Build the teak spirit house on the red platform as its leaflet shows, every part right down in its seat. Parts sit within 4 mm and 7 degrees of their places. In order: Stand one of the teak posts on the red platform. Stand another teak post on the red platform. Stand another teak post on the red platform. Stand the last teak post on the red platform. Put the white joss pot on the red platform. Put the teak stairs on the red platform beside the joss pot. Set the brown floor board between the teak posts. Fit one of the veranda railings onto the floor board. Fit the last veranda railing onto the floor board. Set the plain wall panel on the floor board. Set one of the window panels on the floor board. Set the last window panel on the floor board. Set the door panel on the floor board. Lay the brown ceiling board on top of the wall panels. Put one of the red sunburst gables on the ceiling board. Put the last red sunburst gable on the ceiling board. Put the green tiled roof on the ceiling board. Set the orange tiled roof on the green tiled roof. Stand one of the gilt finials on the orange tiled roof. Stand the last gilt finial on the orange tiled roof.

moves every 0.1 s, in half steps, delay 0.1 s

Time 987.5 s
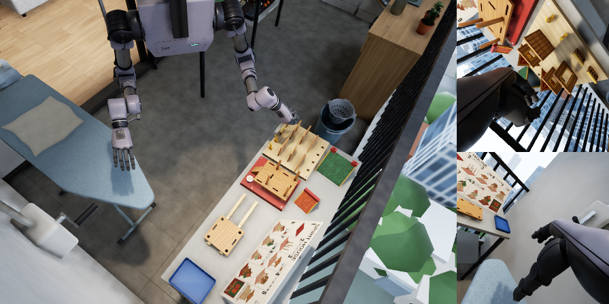C558 R414778409500591459532461414096t515488623i526605624m505606625r484606622l460602603e391770524 L604794491579538548476447581008t516462622i522439625m505438624r489460563l473462556e539766562

L487550513455456508500r500500503l500500503
L489550515455456508500
L493548515457458508500
L497550514455458508500
L499552512455456508500
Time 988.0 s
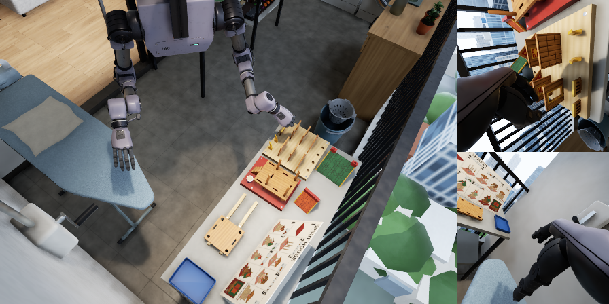C558 R414778409500591459532461414096t515488623i526605624m505606625r484606622l460602603e391770524 L600808494554565554445479580019t515470624i522436625m505436626r489460566l473462559e537766564

L499554510455454510500
L501554508455456508500
L501556508459460507500
L501566506471474506500
L500570502488488503500
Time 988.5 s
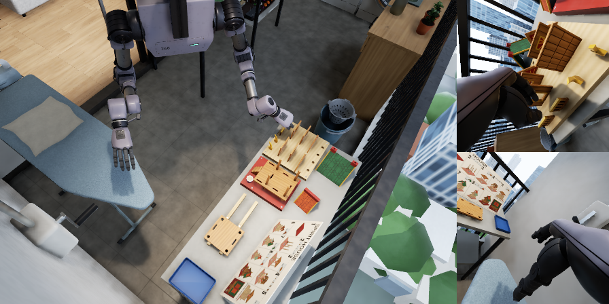C558 R414778409500591459532461414096t515488623i526605624m505606625r484606622l460602603e391770524 L600825496530586542419499559019t515470624i522436625m505436626r489460566l473462559e537765565

L498562500
L498544498
L500524500
hold
hold
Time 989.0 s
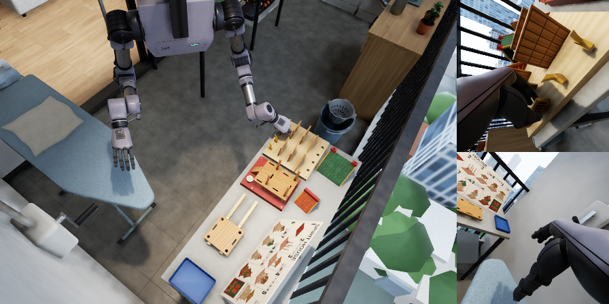C558 R414778409500591459532461414096t515488623i526605624m505606625r484606622l460602603e391770524 L599835496529586541418500558019t515470624i522436625m505436626r489460566l473462559e535767562

Lt500498500i500501500m500502500
L500500500t500495500i500505500m500505500
Lm500506500
Lt500495500i500505500m500506500
Lt500496500i500505500m500506500
Lt500496500i500505500m500506500
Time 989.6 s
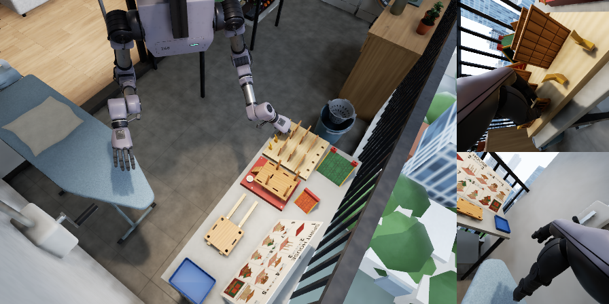C558 R414778409500591459532461414096t515488623i526605624m505606625r484606622l460602603e391770524 L599835496529586541418500558006t515464624i521442625m505443626r489460566l473462559e535767562

Lt500496500i500505500m500506500
Lt500501500i499505500m500501499
Lt500495498i500502499m500503498r500500499
Lt501490496i500503498m500504497r500500497l500500498
L500498500t501486495i500503497m500505497
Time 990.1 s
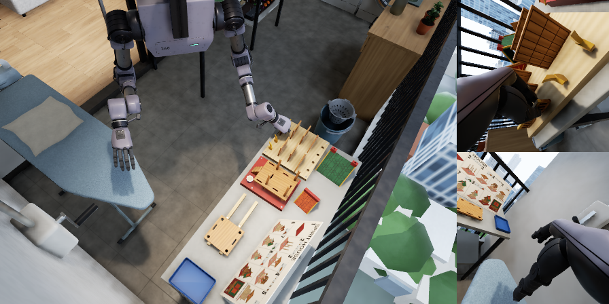C558 R414778409500591459532461414096t515488623i526605624m505606625r484606622l460602603e391770524 L599835496529586541418500558002t515463624i521446625m505446625r489460565l473462559e535767562

L500482500500504500500i500505498r500500497l500500497
L498462498500508500500r500500497
L495448492500518500500t501489497m500506498l500500498
L488442481500528500500r500500497l500500498
L479446468500534500500
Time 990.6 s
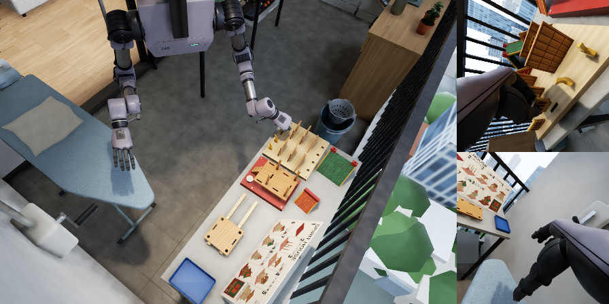C558 R414778409500591459532461414096t515488623i526605624m505606625r484606622l460602603e391770524 L598825494534586537427500568001t515462624i521445625m505446626r489460561l473462555e537765568

L474454458500536500500m500506497r500499497l500500498
L468462449500538500500
L467470443500538500500r500499498l500499498
L465476441500538500500
L465480441500538500500t502489496r500499498l500499498
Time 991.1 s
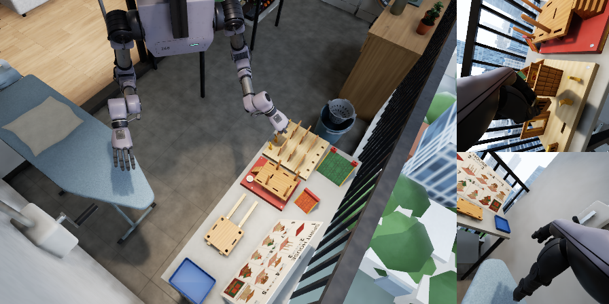C558 R414778409500591459532461414096t515488623i526605624m505606625r484606622l460602603e391770524 L590815480545586523455500589001t515462624i521445625m505446626r488459557l473461553e533766567

L465484441500536502500
L465486439500538502500
L463488437500538500500i499506497r500499500l500499499
L465490439500538500500
L463494439498538500500
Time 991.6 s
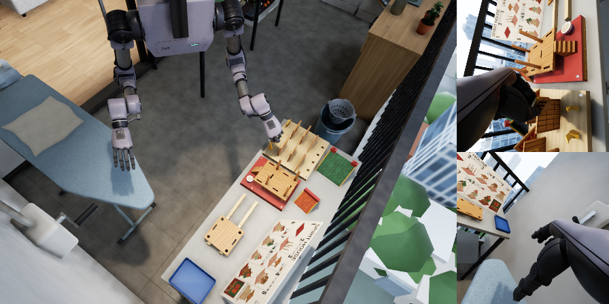C558 R414778409500591459532461414096t515488623i526605624m505606625r484606622l460602603e391770524 L580811462550586507488499599001t516462624i521445625m505446625r488457556l472460551e527770558

L465496439498538500500
L467500439500538502500
L469502437500536502500
L471504435500538500500
L473506437500538500500
